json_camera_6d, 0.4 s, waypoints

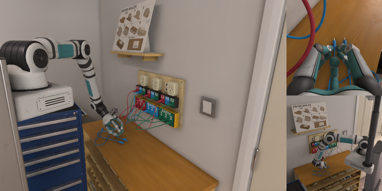R -157 246 1187, 64 75 -17, -77 63 -8, 21, tips 0 -18 147, 17 -5 147, 9 13 146, 12 -17 93, -16 -5 146. Camera 593, 2 -97 -26
{"arm": {"position": [-0.157, 0.246, 1.187], "rotation": [-0.046, -0.188, -0.981, -0.769, 0.633, -0.085], "gripper": 0.021, "thumb": [0.000, -0.018, 0.147], "index": [0.017, -0.005, 0.147], "middle": [0.009, 0.013, 0.146], "ring": [0.012, -0.017, 0.093], "little": [-0.016, -0.005, 0.146]}}

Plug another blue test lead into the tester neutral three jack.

{"arm": {"position": [-0.137, 0.272, 1.181], "rotation": [-0.038, -0.198, -0.980, -0.755, 0.648, -0.101], "gripper": 0.021, "thumb": [0.000, -0.018, 0.147], "index": [0.017, -0.005, 0.147], "middle": [0.009, 0.013, 0.146], "ring": [0.013, -0.017, 0.093], "little": [-0.015, -0.004, 0.147]}}
